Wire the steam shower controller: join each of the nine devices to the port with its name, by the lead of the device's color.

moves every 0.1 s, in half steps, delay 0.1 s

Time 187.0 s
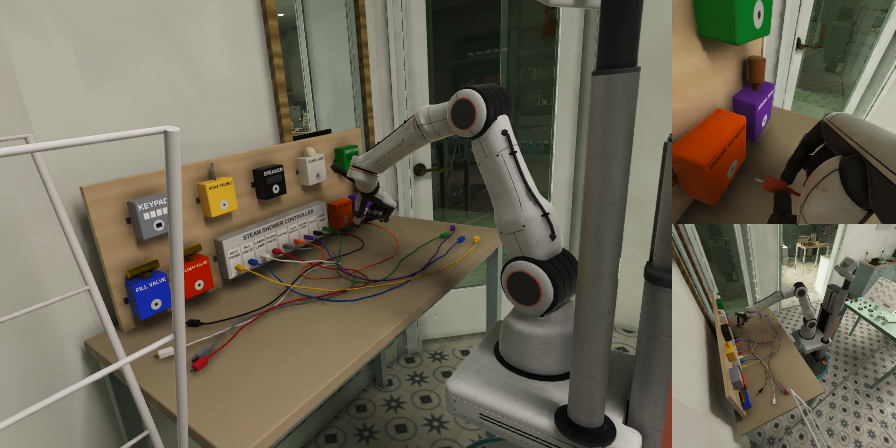C517 R514609595468590529566500575001t525551654i526582656m509564589r486561579l469559572e572517471

Rt501505498i501494497l500501500
Ri501495498
R500498500
R491498506500502500500
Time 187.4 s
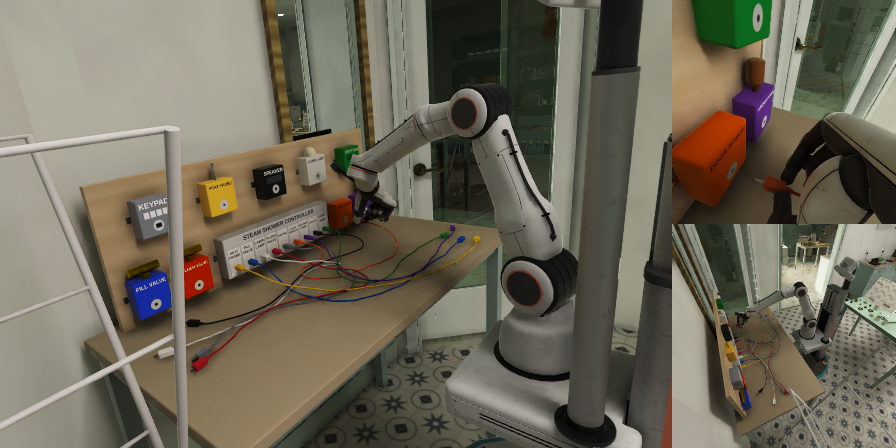C517 R513610595468590529566500575001t525550654i526582657m509564589r486561579l469560572e572517471

R480498512500504502500
R475498515502504502500
R479498517502504502500
R482498514502504502500
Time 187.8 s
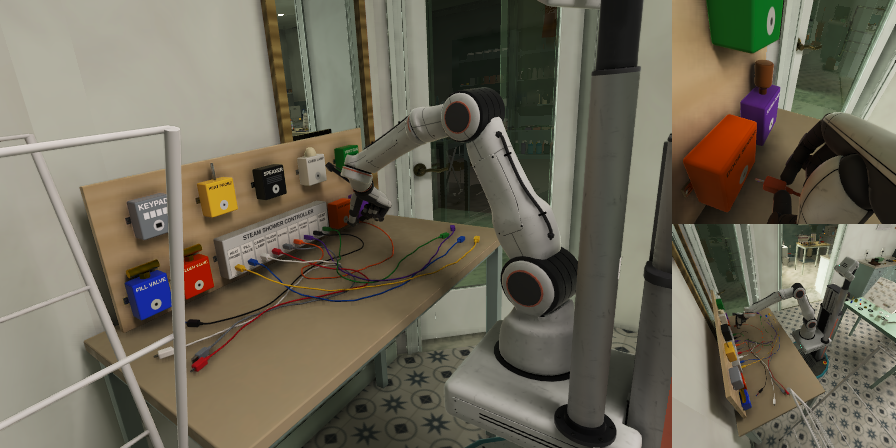C517 R509610599468590530568500573001t525550654i526582657m509564589r486561579l469560572e569520474

R488498511i501494497
R489498508
R489498508
R495498505
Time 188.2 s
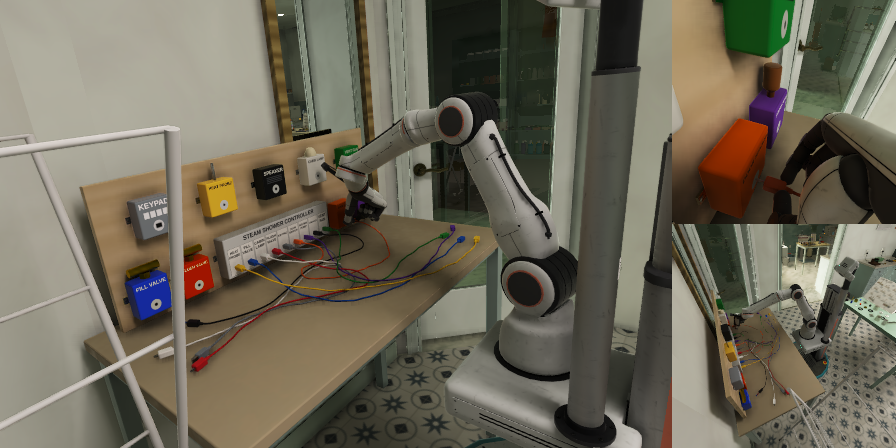C517 R506610601468590531569500572001t525550654i526582656m509564589r486561579l469560572e566521477

hold
Ri501493497
Rt502507497i502492496l501499500
R498498500t502511496i502489495m500500501
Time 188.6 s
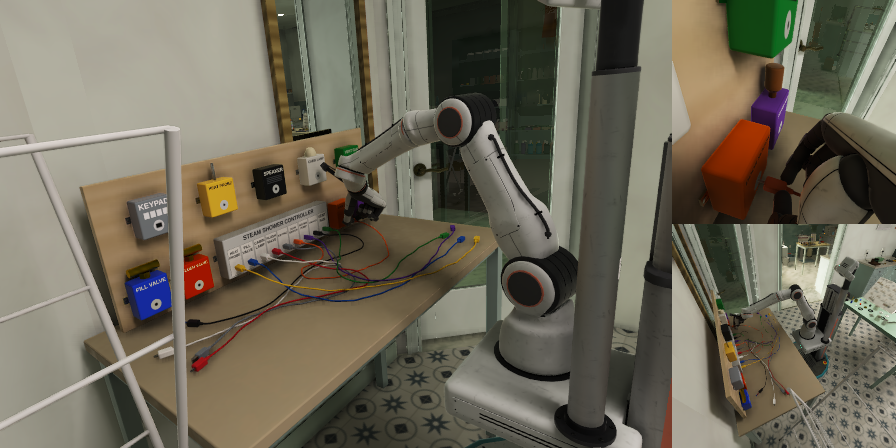C517 R506610601468589531569500572001t524550654i526582656m509564589r486561579l469560572e566521477

R493498504t503516493i503484491r500500501
R487498507t503519491i503482489
R486498509i504481489r499500500
R486496509t504520491m500500499
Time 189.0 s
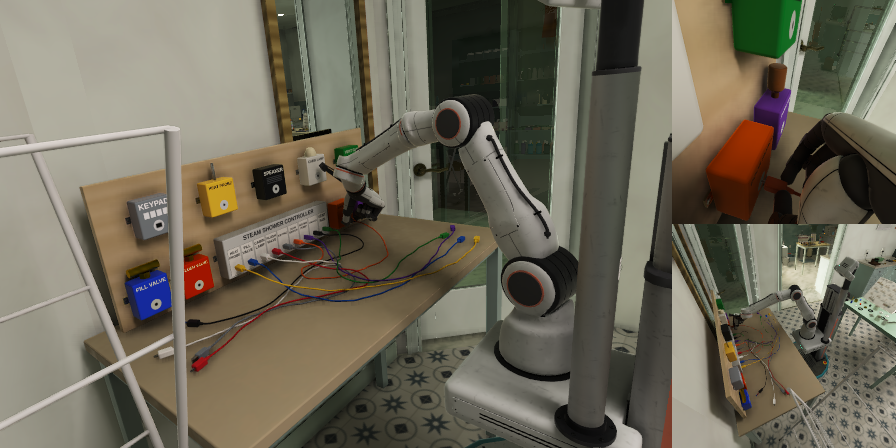C517 R505610603468589531570500572001t523551654i526582656m509564590r486561580l469559572e565522478

R487496507
R489498504
hold
hold
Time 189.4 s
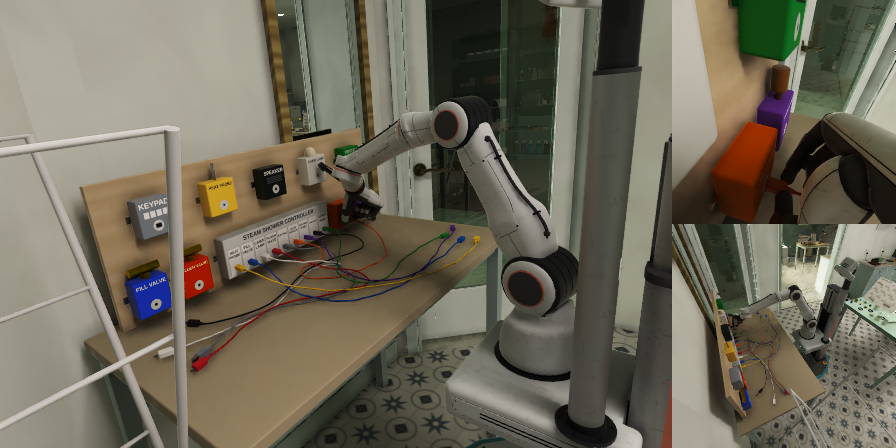C517 R504609603468589531570500572001t523551654i526582656m509564589r485561580l469559572e565523479

R496498501t504515494i503485492
R500498500t501505498i501494498
R500498500t500499500i500501500l500500501
Rt500498500l500500501
Rt500498500i500502500l501500500
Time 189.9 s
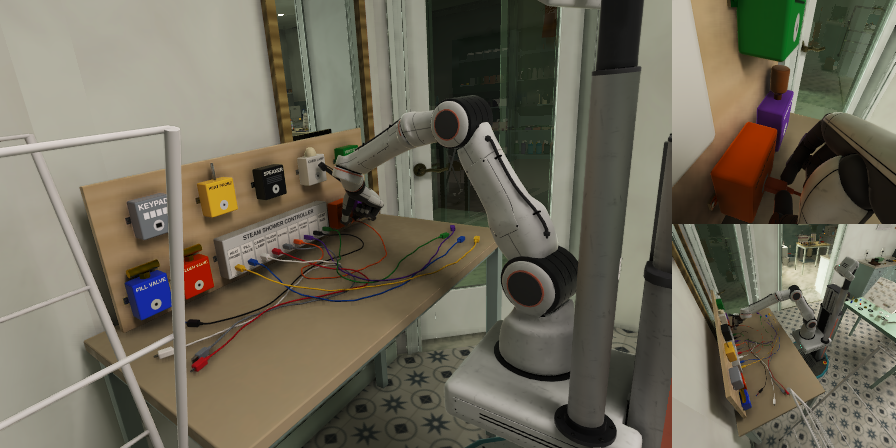C517 R504609603467589531569500572003t523550654i525584657m509564589r485561580l468559573e565522478

Rt500498500i500502500l501500500
Rt500496500i499505500m500499503r500499502l501499501
Rt501496501m500499508r500498506l500500504
Rm500499508r500499505l500499505
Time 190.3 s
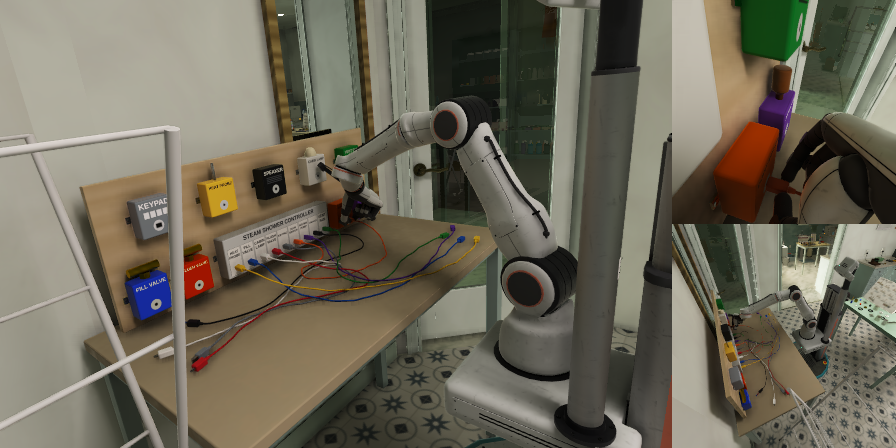C517 R504610603468589531569500572008t523546654i525588657m509563591r485560581l469558573e565523478

R504496497m500500509r500498509l502496505
R512482489t500495500i499504500m500499508l502498506
R525466481m500498505r500499506l501499505
R545452470500504500500m499500503l500501504
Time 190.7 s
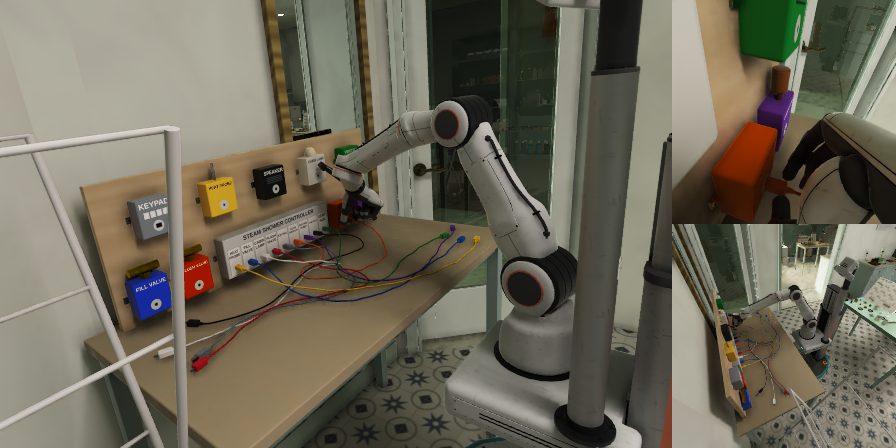C517 R505607602468589531569500572013t524542655i524592657m509562603r486557591l470556581e567520476

R562448463500508500500i500501500m499500502r500500502l500500502
R578448460500516500500
R588458462498526498500m500500501l501500501
R595468466498530498500l501500501
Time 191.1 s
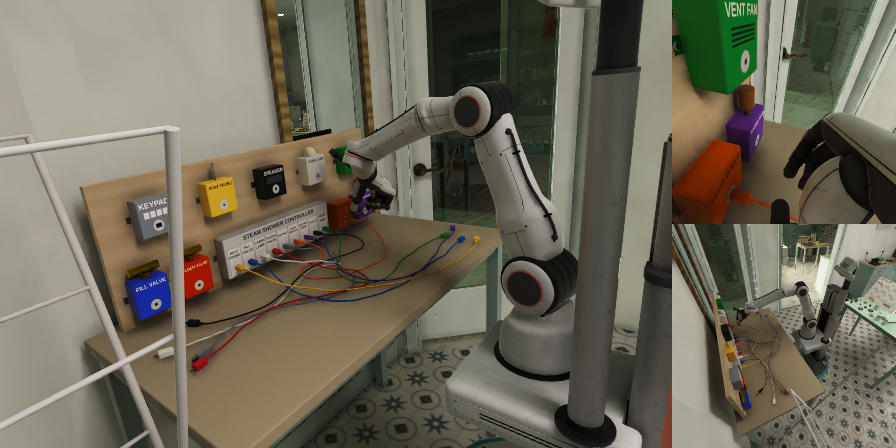C517 R519597594470589534575500566016t524540655i524594657m508561605r486557594l469556584e576515465

R598476472498532498500
R602484479498532498500
R605492483498532498500
R608500488497532496500
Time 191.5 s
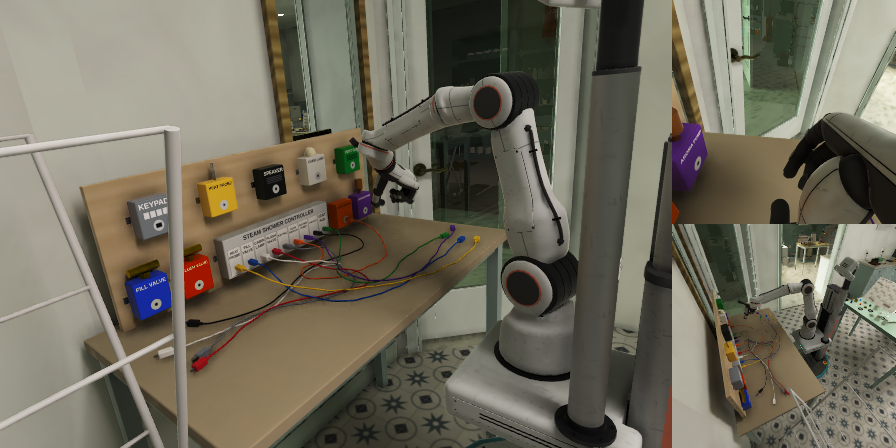C517 R541592589478589539588501547016t524540655i524594657m509561605r486557594l470556585e582512459

R607506493497532496500
R603514495498532498500
R602522498500534498500
R600532502500534498500
